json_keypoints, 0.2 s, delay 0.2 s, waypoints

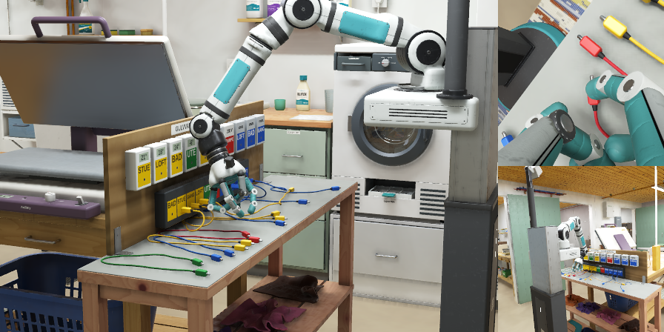R 456 323 68, -52 16 -84, 81 -24 -54, 39, tips 0 28 100, 19 -6 147, 16 22 108, -16 22 108, -20 -6 146. Base. Camera -346 2206 562, 38 -91 -18, -92 -38 0
{"arm": {"points": [517.6, 304.5, 168.8, 432.0, 330.4, 83.6, 479.5, 316.0, 51.9], "thumb": [0.0, 28.3, 100.4], "index": [19.5, -6.0, 146.6], "middle": [15.9, 21.8, 107.9], "ring": [-16.0, 21.8, 108.5], "little": [-19.7, -6.4, 146.1]}, "base": [0.0, 0.0, 0.000]}

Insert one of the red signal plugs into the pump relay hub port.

{"arm": {"points": [515.4, 292.3, 155.0, 442.0, 342.5, 69.2, 483.0, 314.8, 37.9], "thumb": [0.0, 28.3, 100.5], "index": [20.0, -6.3, 146.4], "middle": [16.0, 21.9, 108.1], "ring": [-15.7, 22.1, 107.7], "little": [-19.7, -5.6, 146.1]}, "base": [0.1, 0.7, 0.000]}
